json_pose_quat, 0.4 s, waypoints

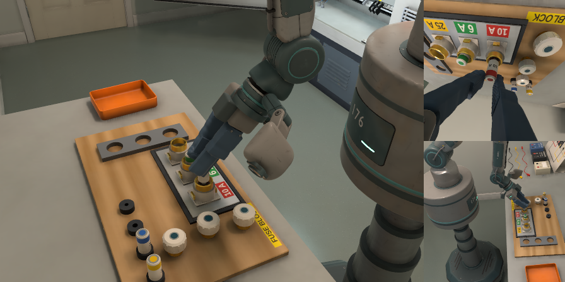R 486 28 102, 61 4 -79, -3 100 3, 20. Camera 569 567 566, -15 -79 -60, -98 19 0
{"arm": {"position": [0.486, 0.028, 0.102], "rotation": [0.321, -0.012, 0.947, 0.018], "gripper": 0.020}}

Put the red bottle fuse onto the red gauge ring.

{"arm": {"position": [0.486, 0.028, 0.082], "rotation": [0.322, -0.012, 0.946, 0.018], "gripper": 0.017}}
